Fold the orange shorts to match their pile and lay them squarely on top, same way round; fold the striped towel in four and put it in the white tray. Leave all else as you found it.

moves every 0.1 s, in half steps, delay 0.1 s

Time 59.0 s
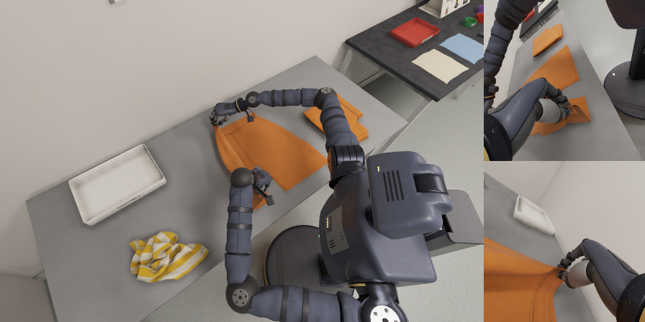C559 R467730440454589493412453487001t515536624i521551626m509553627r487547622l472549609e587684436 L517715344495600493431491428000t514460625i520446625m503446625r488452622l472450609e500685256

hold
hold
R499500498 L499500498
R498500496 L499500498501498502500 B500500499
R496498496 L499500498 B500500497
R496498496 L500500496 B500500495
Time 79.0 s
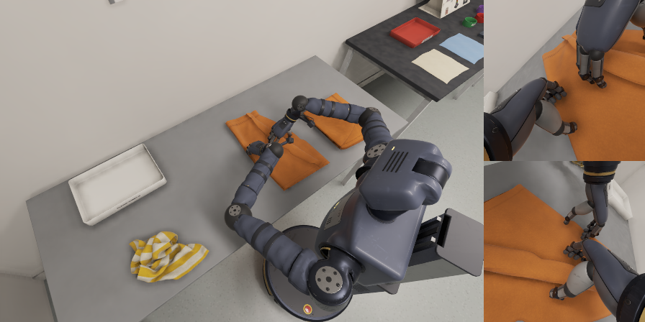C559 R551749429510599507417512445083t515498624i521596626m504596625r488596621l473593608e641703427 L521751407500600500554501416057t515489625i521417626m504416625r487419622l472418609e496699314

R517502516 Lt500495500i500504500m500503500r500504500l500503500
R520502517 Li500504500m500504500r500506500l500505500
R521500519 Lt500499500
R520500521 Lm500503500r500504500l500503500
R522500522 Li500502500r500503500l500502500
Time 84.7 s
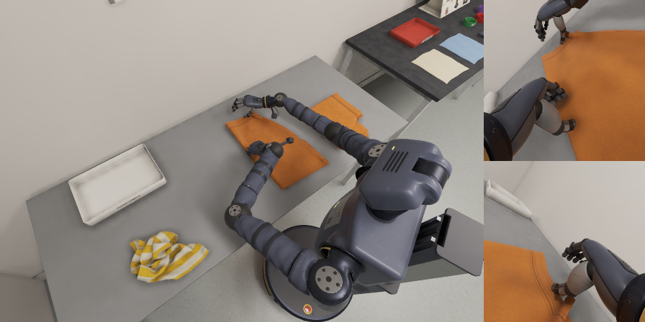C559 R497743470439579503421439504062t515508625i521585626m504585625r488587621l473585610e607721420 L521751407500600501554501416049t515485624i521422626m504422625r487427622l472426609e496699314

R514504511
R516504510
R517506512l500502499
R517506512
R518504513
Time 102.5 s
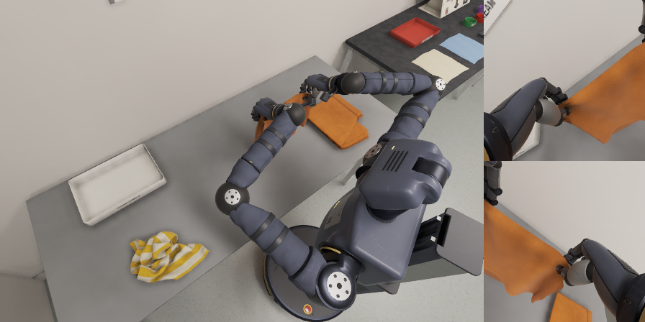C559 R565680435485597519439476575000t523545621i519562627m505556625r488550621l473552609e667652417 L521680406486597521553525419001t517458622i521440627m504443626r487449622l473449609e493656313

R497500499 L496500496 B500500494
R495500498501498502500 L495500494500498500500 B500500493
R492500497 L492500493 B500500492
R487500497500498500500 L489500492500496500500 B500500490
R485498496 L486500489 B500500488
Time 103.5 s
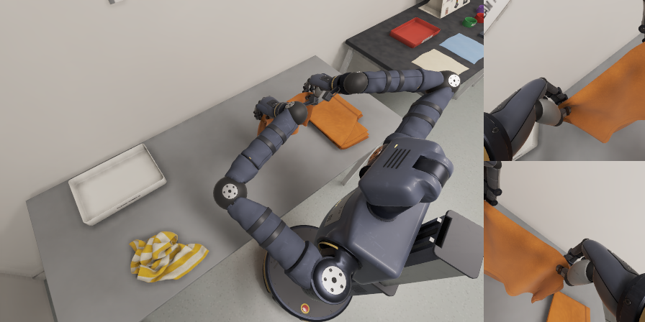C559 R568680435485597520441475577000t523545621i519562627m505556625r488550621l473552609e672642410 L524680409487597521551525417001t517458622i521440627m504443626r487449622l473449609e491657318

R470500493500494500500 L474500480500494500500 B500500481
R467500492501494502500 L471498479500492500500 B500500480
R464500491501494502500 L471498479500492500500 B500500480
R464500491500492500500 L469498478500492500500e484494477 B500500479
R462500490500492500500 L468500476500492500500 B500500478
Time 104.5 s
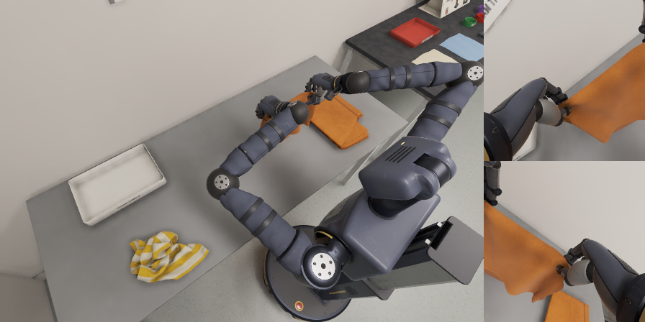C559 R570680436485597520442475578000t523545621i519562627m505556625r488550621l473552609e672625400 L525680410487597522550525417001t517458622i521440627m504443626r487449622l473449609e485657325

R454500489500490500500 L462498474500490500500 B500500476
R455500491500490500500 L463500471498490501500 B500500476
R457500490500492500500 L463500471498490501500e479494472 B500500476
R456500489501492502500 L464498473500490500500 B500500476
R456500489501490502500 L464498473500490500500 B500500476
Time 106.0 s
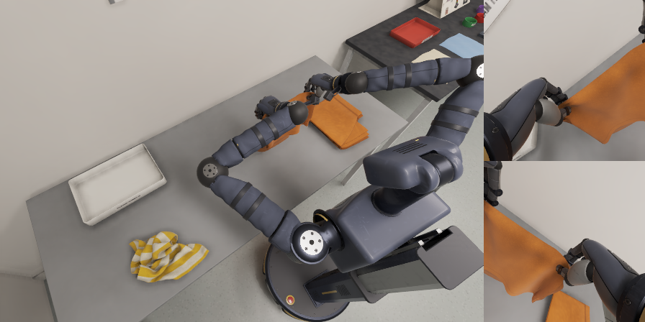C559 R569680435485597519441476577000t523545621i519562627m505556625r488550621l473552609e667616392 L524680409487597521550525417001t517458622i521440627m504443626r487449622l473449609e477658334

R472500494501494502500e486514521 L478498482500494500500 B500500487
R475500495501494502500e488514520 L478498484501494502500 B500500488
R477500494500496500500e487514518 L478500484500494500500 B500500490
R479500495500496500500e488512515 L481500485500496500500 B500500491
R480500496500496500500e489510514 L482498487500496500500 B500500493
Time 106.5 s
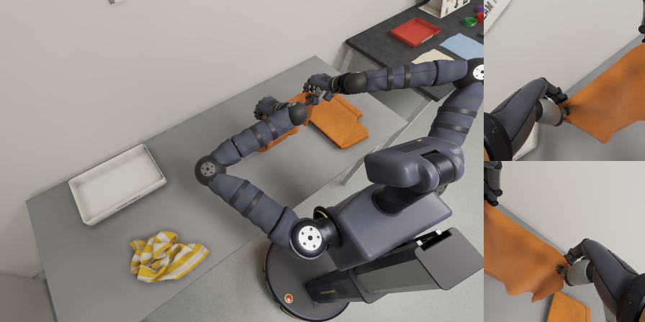C559 R568680435485597519441476577000t523545621i519562627m505556625r488550621l473552609e667619394 L523680408487597521551525418001t517458622i521440627m504443626r487449622l473449609e475659335

R485500496e490510512 L486498489500496500500 B500500494
R487500497500498500500e493506508 L488500490498496501500 B500500496
R490500498e496504504 L492498493 B500500497
R493498499501498502500 L493498495500498500500
R496498500 L495498494
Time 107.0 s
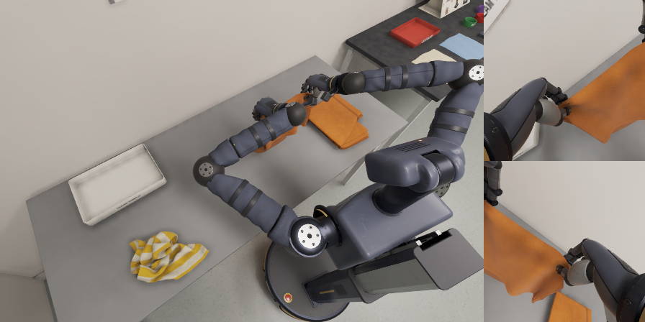C559 R566680435485597519440476576000t523545621i519562627m505556625r488550621l473552609e667621395 L522680407487597520552525418001t517458622i521440627m504443626r487449622l473449609e475659335

R497498499 L495498494
R499500498
hold
hold
hold
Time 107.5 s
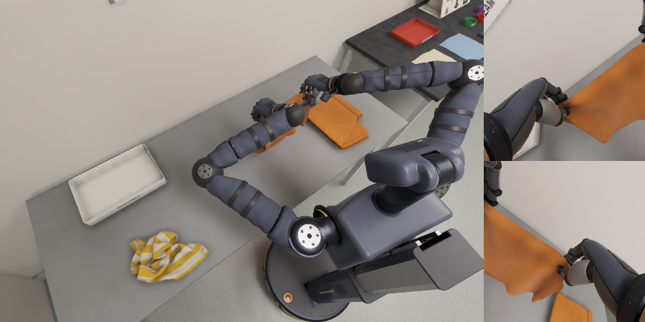C559 R565680435484597519439475576000t523545621i519562627m505556625r488550621l473552609e666621395 L521680407487597521552525418001t517458622i521440627m504443626r487449622l473449609e474659334

R500500500500500500500
hold
hold
hold
hold
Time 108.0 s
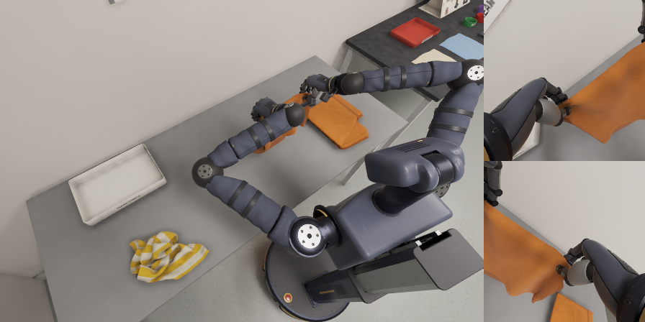C559 R565680435484597519439475575000t523545621i519562627m505556625r488550621l473552609e666621395 L521680407487597521552525418001t517458622i521440627m504443626r487449622l473449609e474659334

R502498499 B500500495
R502498499 B501500484
B502500470
R505500502 L505500502 B503500458
B504500447
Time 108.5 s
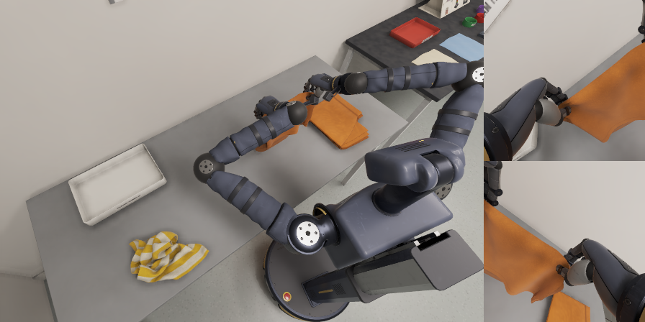C559 R573680437485597520444475579000t523545621i519562627m505556625r488550621l473552609e673621390 L527680412488597522547525415001t517458622i521440627m504443626r487449622l473449609e477659345

R505498502 B505500437
R504498500 L502498499 B506500431
L502498499 B506500427
B505500426
B505500428
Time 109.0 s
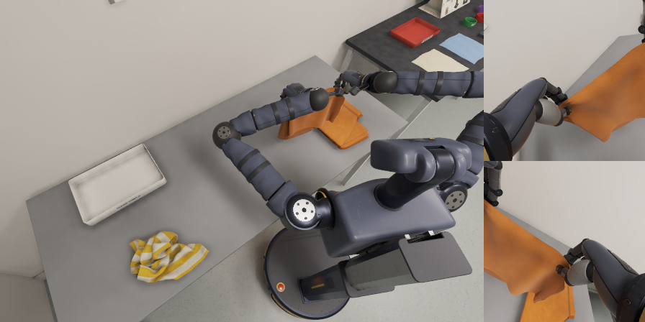C559 R609680442491597523465475591000t523545621i519562627m505556625r488550621l473552609e695621371 L558680430494597524524524406001t518458622i521440627m504443626r487450622l473449609e493659379

B505500433
B505500440
Lr500501500 B504500449
B503500460
R497498499 B502500473
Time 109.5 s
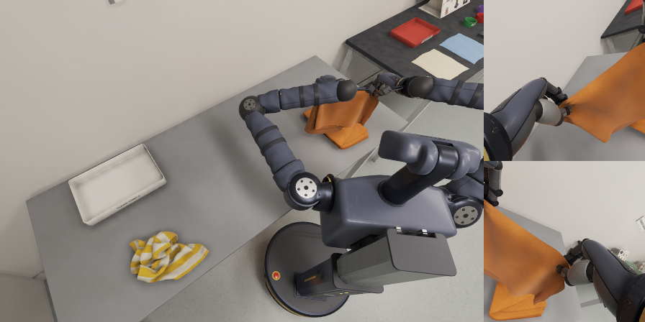C559 R641680439496597525487475596000t523545621i519562627m505556625r488550621l473552609e708621352 L589680438499597524502524403001t518457622i521440627m504443626r487450622l473449609e513659402

L495498498i498527488 B501500487
R496498500
hold
hold
hold
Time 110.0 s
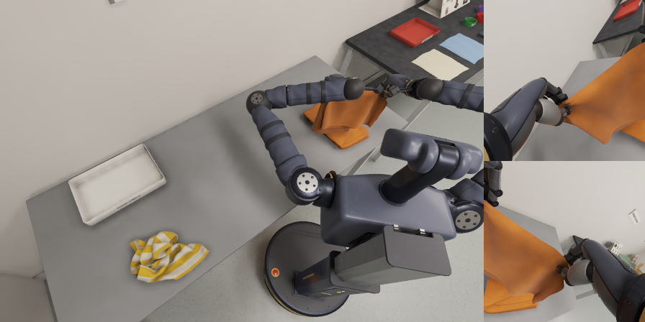C559 R645680438497597525490475596000t523545621i519562627m505556625r488550621l473552609e708621350 L593680439500597525499525403001t519457622i522440627m504443626r487450622l473449609e515659404

hold
hold
hold
hold
hold
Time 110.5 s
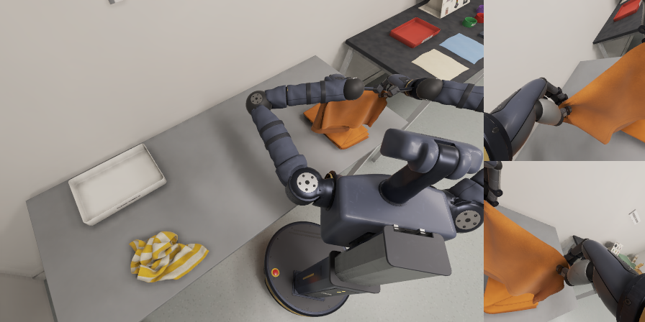C559 R645680438497597525490475596000t523545621i519562627m505556625r488550621l473552609e708621350 L593680439500597525499525403001t519457622i522440627m504443626r487450622l473449609e514659404

hold
hold
hold
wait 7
R513500495504500500500e522516495 L513500495504500500500
R527500491509500500500e541534488 L529500490509500500500
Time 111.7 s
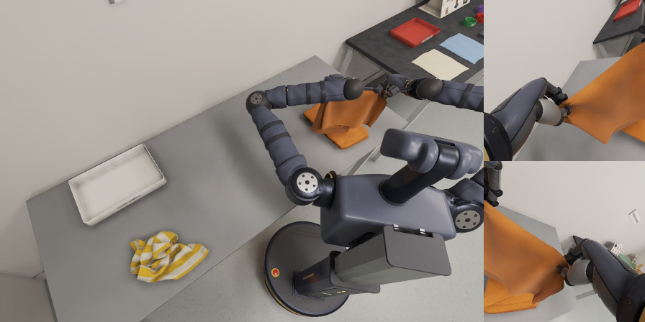C559 R646680438497597526490474596000t523545621i519562627m505556625r488550621l473552609e710622350 L594680439500597526499526403001t519457622i522440627m504443626r487450622l473449609e515659404

R539500489511500504500e546534477 L540500486512500501500
R547500487513500503500e545528469 L545498486513498500500l500501500e539478511
R549498486514498502500 L546498486515498499500e546462506
R549500486516498501500 L549500482516498501500e552458505
R553500485517500503500 L555498481518498500500e556448501
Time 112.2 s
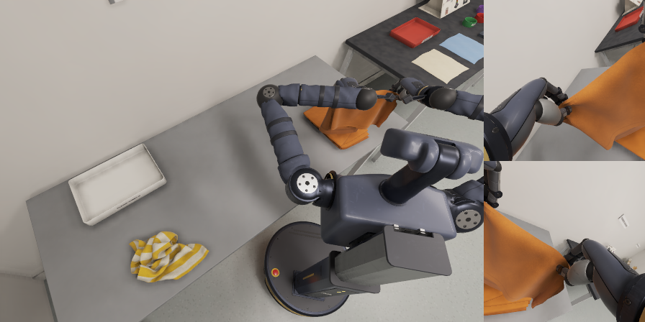C559 R658680435495592538489462592000t523545621i519562627m505556625r488550621l473552609e723632341 L606680435500593538500538407001t519457622i522440627m504443626r487450622l473449609e527653407

R559500484517500503500e545538446 L558498482518500500500e563440495
R563500484519500502500e544544444 L560500481519500502500e569440490
R561500483519500502500 L559500479521498501500e578440485
R561502483519498502500 L559500479520498499500e580450482
R562502485519498502500 L560500481518498500500e580472486
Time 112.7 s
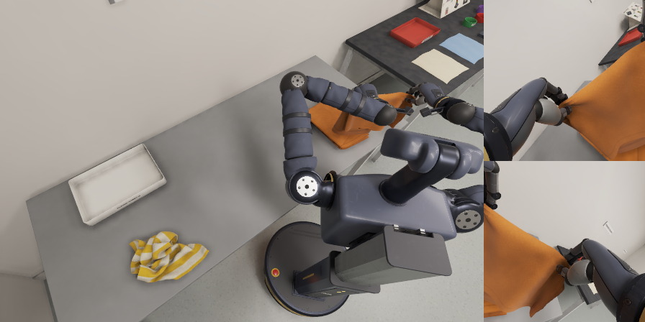C559 R676680431493583555489445583000t523546621i519562627m505556625r488550621l473552609e735646326 L624680431499583555501555417001t519457622i522440627m504443626r487450622l473449609e547637404

R560502485519500502500 L560502481518498500500e580492491
R557502485519500502500 L558502482518500500500
R555502486517500503500 L555500484518500500500e571516498
R553500485517500503500 L550500484518498500500e565526501
R549500486514500502500 L548502485516498501500e559534502
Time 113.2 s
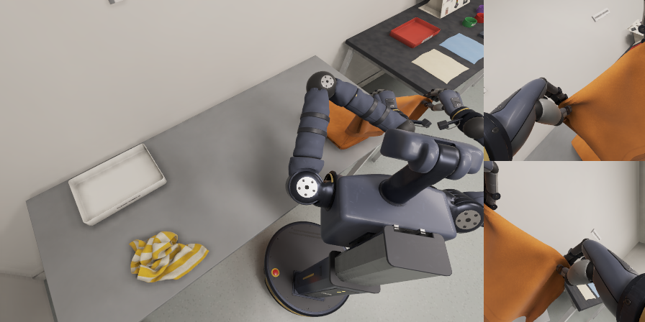C559 R690680428491574567490433573000t523546621i519562627m505556625r488550621l473552609e741663310 L638680427498574567502567426001t519457622i522440627m504443626r487450622l473450609e567639402

R544502489513500503500 L545502486513500500500e551532499
R538500492513498503500 L537502488513500500500e545514491
R531500491512498501500 L529500490511500499500e538498486
R517498494 L516498492506500499500e521494489
hold
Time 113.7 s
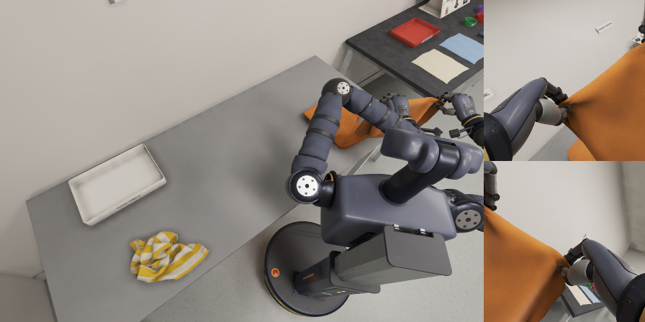C559 R700681426489567574490426566000t523546621i518562627m505556625r488550621l473552609e741673302 L648680424498567574502574433001t519457622i522439627m504443626r487450622l473450609e578642400

hold
R498498501500502500500 L496500502
hold
hold
hold
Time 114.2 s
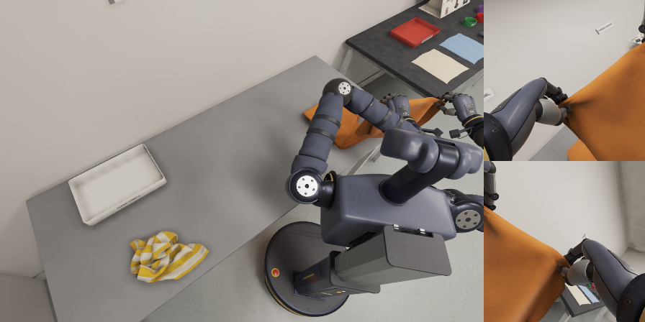C559 R700680426490567574491426566000t523546621i518562627m505556625r488550621l473552609e741673302 L648680424498567574502574433001t519457622i522439627m504443626r487450622l473450609e578642400

hold
hold
hold
hold
hold
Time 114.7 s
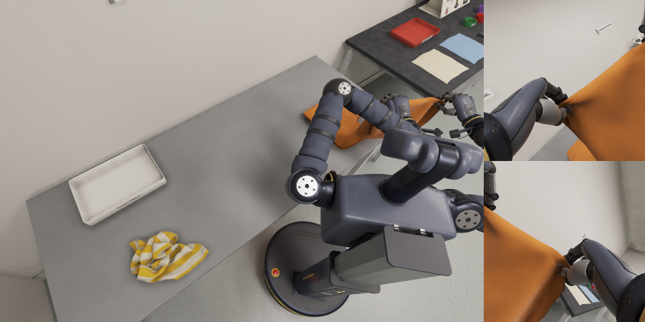C559 R700680426490567574491426566000t523546621i518562627m505556625r488550621l473552609e741673302 L648680424498567574502574433001t519457622i522439627m504443626r487450622l473450609e578642400

hold
hold
hold
hold
hold
hold
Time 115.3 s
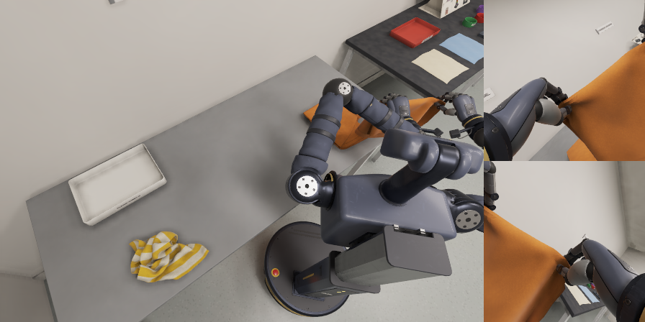C559 R700680426490567574491426566000t523546621i518562627m505556625r488550621l473552609e741673302 L648680424498567574502574433001t519457622i522439627m504443626r487450622l473450609e578642400

hold
hold
hold
hold
hold
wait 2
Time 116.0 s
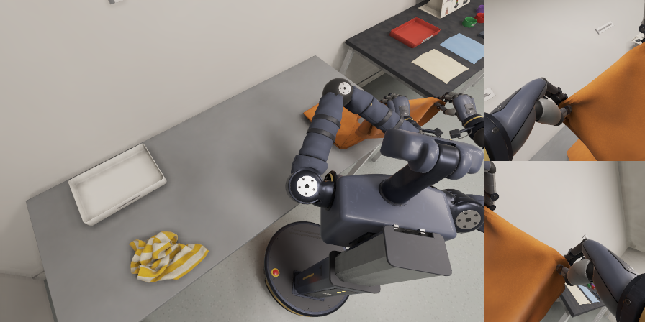C559 R700680426490567574491426566000t523546621i518562627m505556625r488550621l473552609e741673302 L648680424498567574502574433001t519457622i522439627m504443626r487450622l473450609e578642400

hold
hold
R502498499
hold
R504498498
hold
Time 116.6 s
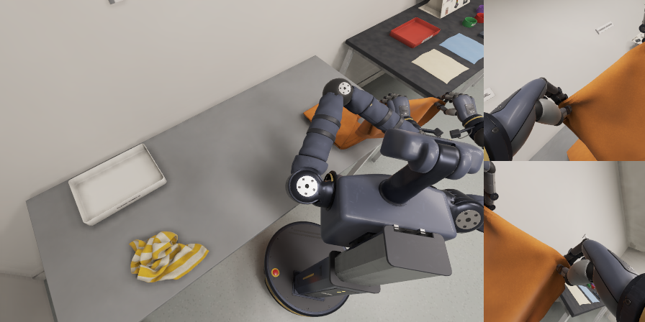C559 R700680426490567573491426566000t523546621i518562627m505556625r488550621l473552609e741673302 L648680424498567574502574433001t519457622i522439627m504443626r487450622l473450609e578642400

hold
R504498498500502500500
hold
hold
R504500498
hold
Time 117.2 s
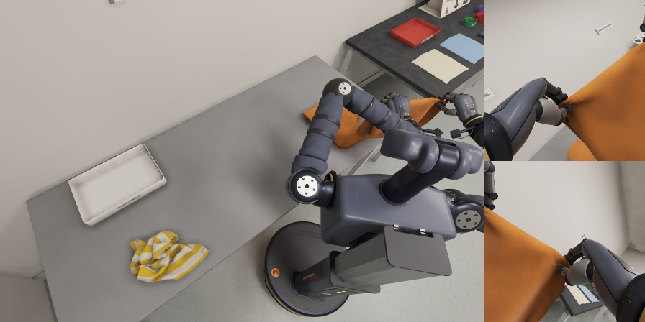C559 R700680426490567573491426566000t523546621i519562627m505556625r488550621l473552609e741674302 L648680424498567574502574433001t519457622i522439627m504443626r487450622l473450609e578642400

hold
hold
R504498498501502502500
hold
R502500499
hold
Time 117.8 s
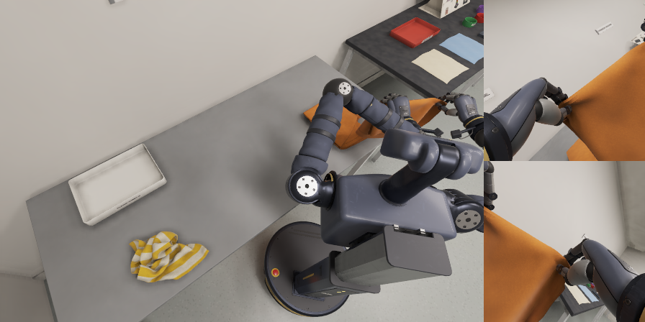C559 R700680426490567574491426566000t523546621i519562627m505556625r488550621l473552609e741674302 L648680424498567574502574433001t519457622i522439627m504443626r487450622l473450609e578642400

R500500500
hold
R500500500500500500500
hold
R500500500e499498503
R498498501e499498503
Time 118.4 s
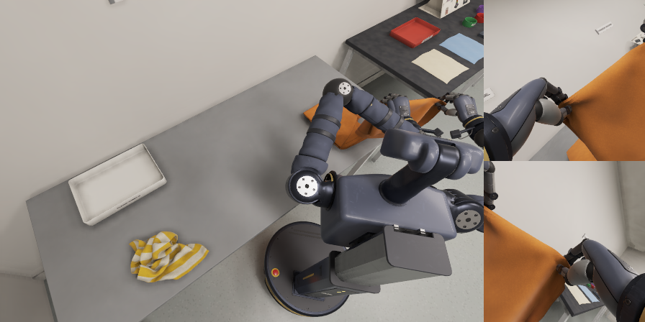C559 R700681426490567574491426566000t523546621i519562627m505556625r488550621l473552609e741673302 L648680424498567574502574433001t519457622i522439627m504443626r487450622l473450609e578642400

Re499498503
R498498501500500500500e500498500
Re499498503
Re498498501
R499500498e500498500
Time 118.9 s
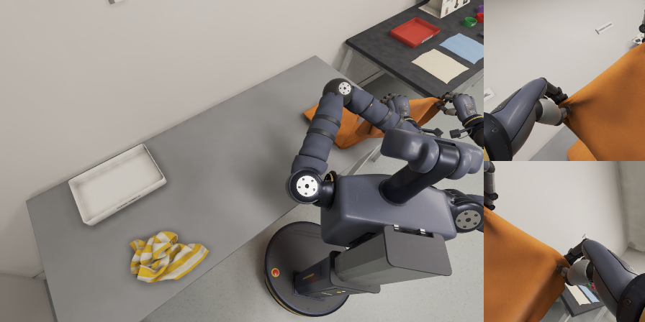C559 R700680426490567574491426566000t523546621i519562627m505556625r488550621l473552609e741673302 L648680424498567574502574433001t519457622i522439627m504443626r487450622l473450609e578642400

R497500499e500500500
R497500499500500500500e499500503
Re498500501
Re500500500
Re500500500
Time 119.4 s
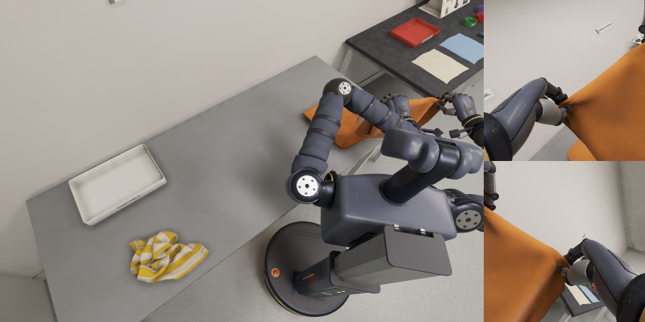C559 R699681426490567574491426566000t523546621i518562627m505556625r488550621l473552609e741673302 L648680424498567574502574433001t519457622i522439627m504443626r487450622l473450609e578642400

Re500500500
Re500500500
Re500500500
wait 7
R501504493 L501504493e508494494
R502510486 L502510486e514488488
R504514480 L502514481e517486485
R504516478 L503516479e519486484
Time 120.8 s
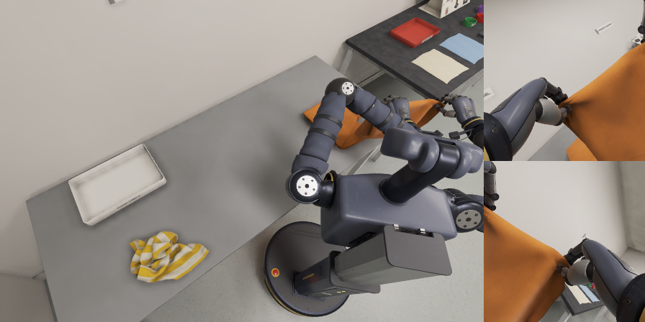C559 R700683424490567574491426566000t523546621i518562627m505556625r488550621l473552609e741676300 L648683422498567574502574433001t519457622i522439627m504443626r487450622l473450609e580640398

R503516479 L503516479e522486482
R503516479 L501516479e522488482
R502516481 L501516479e521492483
R502512486 L501512484e516494487
R501506493 L500506491e510496493
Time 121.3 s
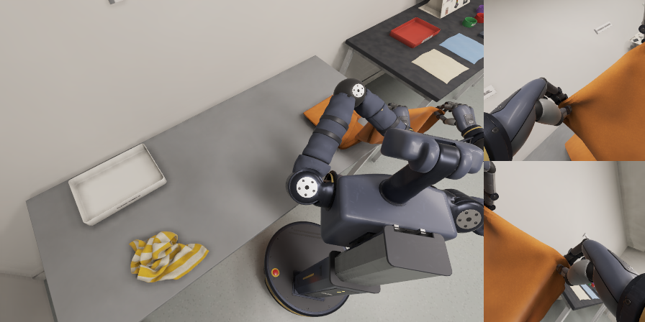C559 R701687419490567574491426566000t523546621i518562627m505556625r488550621l473552609e740682294 L649687417498567574502574433001t519457622i522439627m504443626r487450622l473450609e586637394

hold
hold
hold
hold
R501498497
hold
